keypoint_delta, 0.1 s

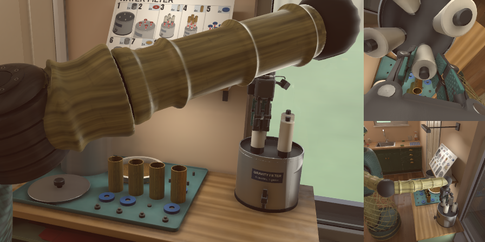R 260 354 1148, 0 100 0, -5 0 -100, 41. Base. Camera 631, 1 30 96, 100 -3 0

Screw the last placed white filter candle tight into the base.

R500500500523501490476501512 B500500500
